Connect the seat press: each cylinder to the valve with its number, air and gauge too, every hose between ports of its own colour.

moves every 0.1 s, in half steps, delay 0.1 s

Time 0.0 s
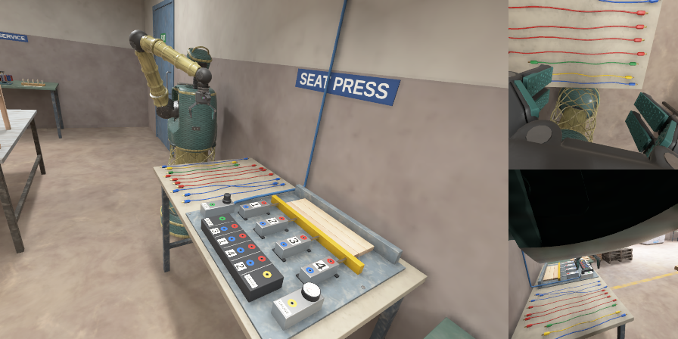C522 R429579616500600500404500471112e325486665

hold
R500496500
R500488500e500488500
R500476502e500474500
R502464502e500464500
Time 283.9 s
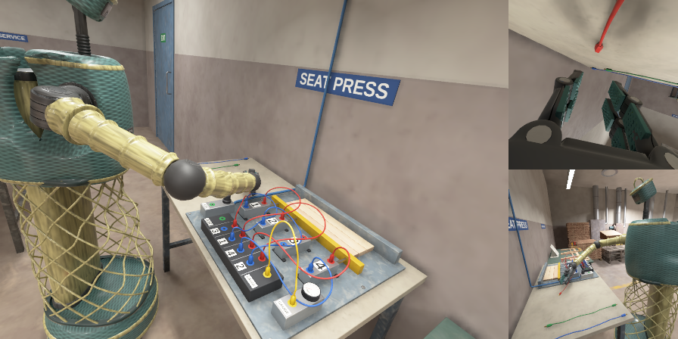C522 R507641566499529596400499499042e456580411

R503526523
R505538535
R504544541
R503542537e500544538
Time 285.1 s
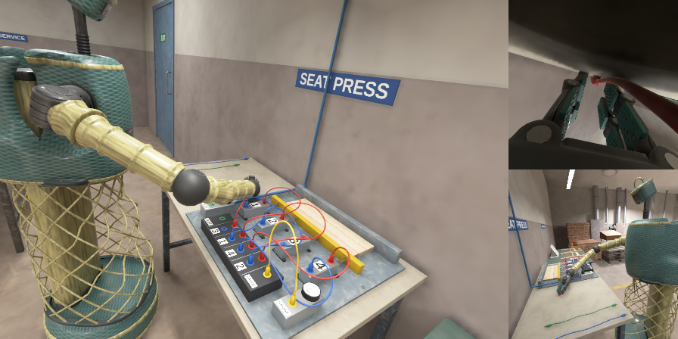C522 R508656580499529596400499499028e457594426

hold
R500502502
R501498504
R501496506500502500500
R501496508500504500500
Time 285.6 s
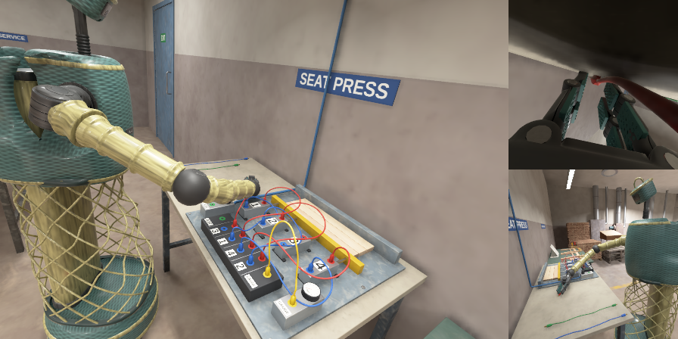C522 R508656580499529596400499499028e457593426

R499500510500504500500
R499502510500504500500
R501504508
R501504504
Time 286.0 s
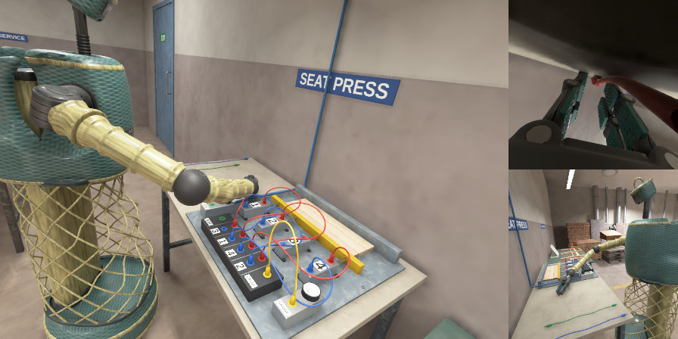C522 R508656582502529596400499502028e457594427

hold
hold
hold
R500504502500502502490
R500504502500502502490
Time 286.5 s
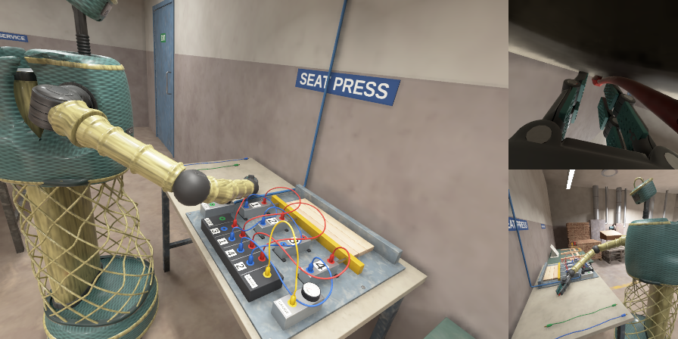C522 R508656582502529596400500503028e457594428

R500504502500500500473
hold
hold
hold
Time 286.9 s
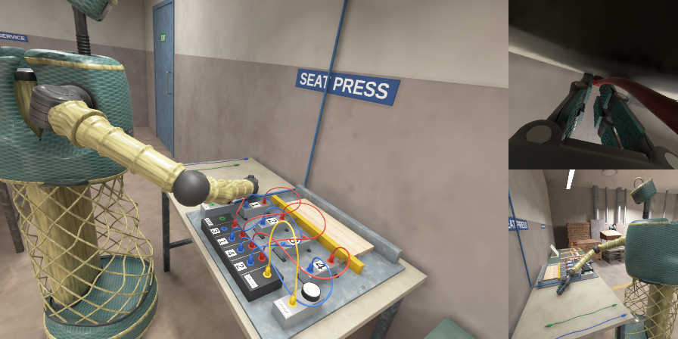C522 R509656582503529596400500503014e457595427

R498492500
R498470500
R500444498
R503430496500498500500
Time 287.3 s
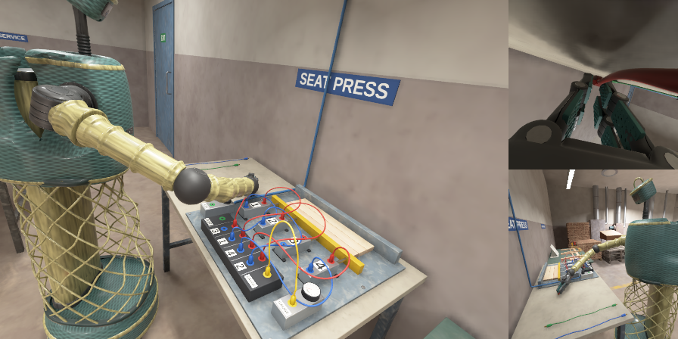C522 R508652582503529596400499503014e458593427

R503432494
R503446494
R501466496
hold
